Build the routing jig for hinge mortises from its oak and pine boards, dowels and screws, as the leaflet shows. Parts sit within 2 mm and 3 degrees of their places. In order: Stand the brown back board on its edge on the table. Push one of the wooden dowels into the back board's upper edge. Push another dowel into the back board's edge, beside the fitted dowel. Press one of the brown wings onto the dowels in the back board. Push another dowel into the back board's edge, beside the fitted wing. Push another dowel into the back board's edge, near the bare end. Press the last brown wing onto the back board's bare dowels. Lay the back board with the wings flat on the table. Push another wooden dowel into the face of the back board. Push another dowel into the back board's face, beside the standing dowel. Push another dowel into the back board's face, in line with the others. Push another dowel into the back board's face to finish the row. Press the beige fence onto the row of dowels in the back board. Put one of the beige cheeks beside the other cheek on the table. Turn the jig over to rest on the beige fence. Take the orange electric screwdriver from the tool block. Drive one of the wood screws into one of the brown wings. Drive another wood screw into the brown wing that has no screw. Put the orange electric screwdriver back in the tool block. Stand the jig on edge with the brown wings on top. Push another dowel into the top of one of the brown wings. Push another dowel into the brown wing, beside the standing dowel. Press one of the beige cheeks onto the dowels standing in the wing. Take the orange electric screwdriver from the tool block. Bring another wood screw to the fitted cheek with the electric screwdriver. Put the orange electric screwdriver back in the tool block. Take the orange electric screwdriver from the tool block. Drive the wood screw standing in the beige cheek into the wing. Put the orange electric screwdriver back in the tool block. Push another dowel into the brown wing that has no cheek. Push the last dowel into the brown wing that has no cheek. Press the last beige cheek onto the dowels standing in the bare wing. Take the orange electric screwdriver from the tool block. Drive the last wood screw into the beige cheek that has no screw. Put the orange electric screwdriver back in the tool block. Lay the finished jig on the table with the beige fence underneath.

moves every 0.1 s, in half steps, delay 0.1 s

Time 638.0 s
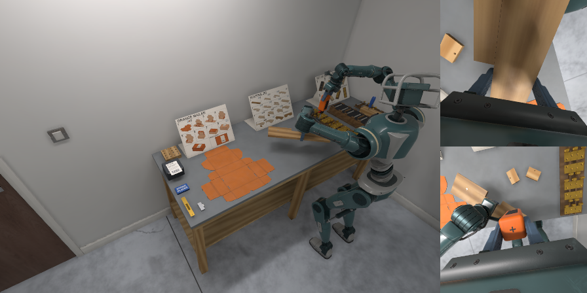C540 R669689594488598518583500555042e748650597 L640757582501600500480500402076e612681516

B500512501
B501513501
R500498498 B501514502
B501515502
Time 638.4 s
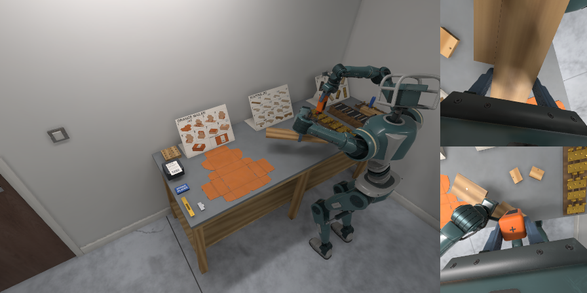C540 R664689591488598518583500555042e743650595 L635757580501600500481500402076e608681513

B501516502
B501517502
B501518502
B501519502
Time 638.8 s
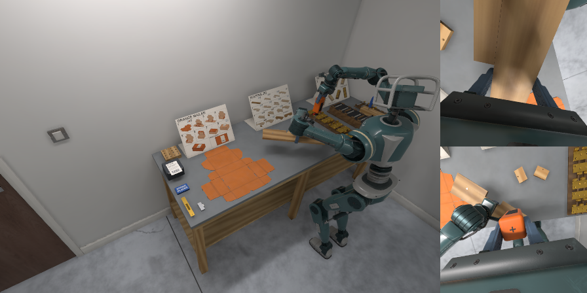C540 R658689588488598518583500556042e737650592 L629757576501600500481500402076e602681510

B501520502
B501522502
B501523503
B501523503
